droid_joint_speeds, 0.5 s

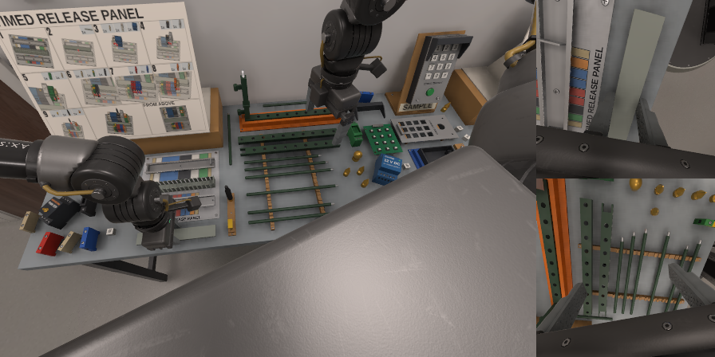R joints 120 49 -121 133 -71 9 80, 401 -320 969, 0 0 -100, -100 0 0, 110. L joints 90 11 -118 125 -67 -15 -89, 358 113 808, 0 0 -100, -94 33 0, 30. Torso joints 716. Base. Camera 109 -29 1394, 43 -21 -88, -44 -90 0

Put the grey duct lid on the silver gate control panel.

[0.00, 0.00, 0.00, 0.00, 0.00, 0.00, 0.00, 0.00, 0.16, -0.04, 0.14, -0.57, -0.01, 0.44, -0.47, 0.85, 0.000, 0.000, 0.000, 0.000]
